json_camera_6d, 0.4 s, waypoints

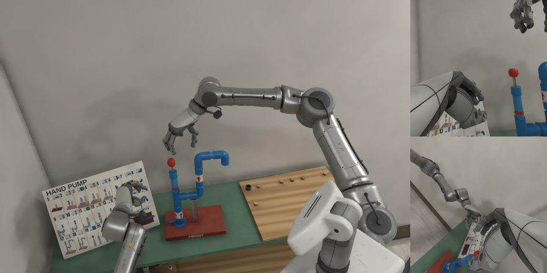R -78 38 1340, 1 78 63, -94 23 -27, 59, tips 12 13 134, 26 88 135, 7 89 135, -11 44 71. L -240 216 1429, 39 11 91, 40 88 -27, 22, tips 15 -32 134, 25 -70 136, 6 -69 135, -11 -44 71. Base. Camera 1300, -6 -81 -58
{"right": {"position": [-0.078, 0.038, 1.340], "rotation": [0.353, 0.585, -0.730, -0.935, 0.233, -0.266], "gripper": 0.059, "thumb": [0.012, 0.013, 0.134], "index": [0.026, 0.088, 0.135], "middle": [0.007, 0.089, 0.135], "ring": [-0.011, 0.044, 0.071]}, "left": {"position": [-0.240, 0.216, 1.429], "rotation": [0.831, -0.470, -0.298, 0.397, 0.876, -0.274], "gripper": 0.022, "thumb": [0.015, -0.032, 0.134], "index": [0.025, -0.070, 0.136], "middle": [0.006, -0.069, 0.135], "ring": [-0.011, -0.044, 0.071]}, "base": [0.000, 0.000, 0.000]}

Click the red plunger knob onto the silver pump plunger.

{"right": {"position": [-0.070, 0.032, 1.323], "rotation": [0.355, 0.577, -0.735, -0.935, 0.235, -0.266], "gripper": 0.059, "thumb": [0.012, 0.013, 0.134], "index": [0.026, 0.088, 0.135], "middle": [0.007, 0.089, 0.135], "ring": [-0.011, 0.044, 0.071]}, "left": {"position": [-0.241, 0.216, 1.429], "rotation": [0.831, -0.471, -0.297, 0.398, 0.875, -0.275], "gripper": 0.022, "thumb": [0.016, -0.031, 0.134], "index": [0.025, -0.070, 0.136], "middle": [0.006, -0.069, 0.135], "ring": [-0.011, -0.044, 0.072]}, "base": [0.000, 0.000, 0.000]}
